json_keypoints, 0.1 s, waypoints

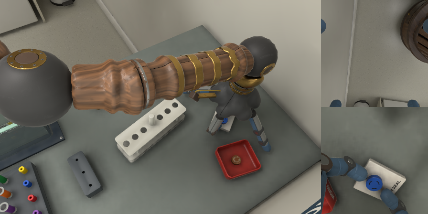R 870 -235 14, -1 0 -100, 60 80 -1, 37, tips 0 -29 163, 146 0 157, 0 28 163, -143 0 160. L 467 357 109, 0 0 -100, 0 -100 0, 195, tips 0 110 179, 110 0 179, 0 -110 179, -110 0 179. Base. Camera 688 -595 688, -1 50 -86, 100 6 2
{"right": {"points": [870.6, -234.6, 134.3, 852.6, -257.8, 14.5, 886.9, -212.1, 14.1], "thumb": [0.0, -28.6, 163.1], "index": [146.1, 0.1, 157.3], "middle": [-0.1, 28.1, 162.9], "ring": [-143.4, -0.1, 159.9]}, "left": {"points": [467.4, 357.5, 229.4, 467.4, 249.2, 109.9, 467.4, 464.6, 108.8], "thumb": [0.0, 109.8, 178.8], "index": [109.8, 0.0, 178.8], "middle": [0.0, -109.8, 178.8], "ring": [-109.8, 0.0, 178.8]}, "base": [0.0, 0.0, 0.000]}

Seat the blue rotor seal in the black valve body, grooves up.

{"right": {"points": [869.8, -235.7, 134.8, 855.8, -253.1, 14.8, 882.7, -217.8, 14.7], "thumb": [0.0, -19.6, 163.1], "index": [145.9, 0.1, 157.8], "middle": [-0.1, 19.6, 162.9], "ring": [-146.7, -0.1, 156.7]}, "left": {"points": [467.3, 357.0, 230.0, 467.5, 248.8, 110.4, 467.4, 464.2, 109.5]}, "base": [-0.5, 0.4, -0.001]}
